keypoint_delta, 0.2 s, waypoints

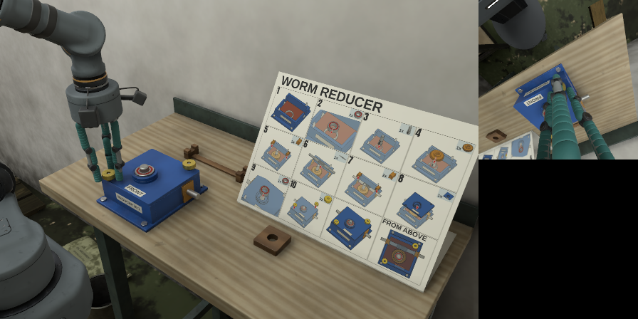R -287 547 809, 0 100 -1, -90 1 43, 37. Camera 629, 0 54 84, 100 1 0

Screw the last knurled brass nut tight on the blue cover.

R499500500506500526495500475
